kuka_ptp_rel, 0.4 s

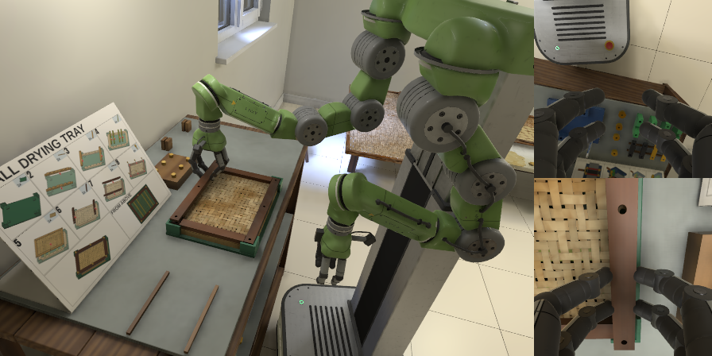R joints -12 0 62 54 114 155 141, 526 -100 68, 0 0 -100, 97 -25 0, 17, tips 19 -16 146, 18 17 146, -18 17 145, -18 -16 146. L joints -4 -49 16 144 123 144 32, 193 191 -10, 0 0 -100, 7 100 0, 35, tips 19 25 146, 18 -25 147, -18 -25 147, -18 25 147. Torso joints 671. Base. Camera 410 785 665, -6 -83 -56, -100 0 10

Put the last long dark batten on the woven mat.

R: PTP_REL {A1 0.29, A2 0.50, A3 -3.23, A4 2.12, A5 2.16, A6 -1.84, A7 1.53}
R: GRIP(2.6)
L: GRIP(34.9)
